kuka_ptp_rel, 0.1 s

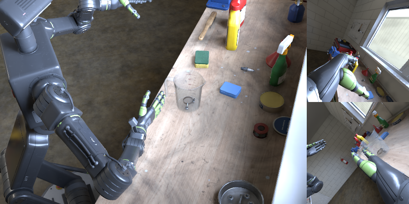R joints 46 70 -96 120 -122 -31 -98, 350 -99 112, -8 100 -1, 100 8 1, 49, tips 69 87 87, 34 146 93, 6 157 97, -23 148 93, -49 124 82. L joints 55 37 -30 139 21 -90 112, 492 126 381, 65 -66 -37, -75 -63 -20, 96, tips 15 12 123, 21 -106 124, 4 -106 125, -13 -107 122, -28 -104 102. Torso joints 469. Camera 54 -1158 1202, 23 67 -71, 92 -38 -6

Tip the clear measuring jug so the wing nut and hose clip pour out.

R: PTP_REL {A1 -0.21, A2 -1.74, A3 0.46, A4 -1.26, A5 0.71, A6 0.41, A7 -0.61}
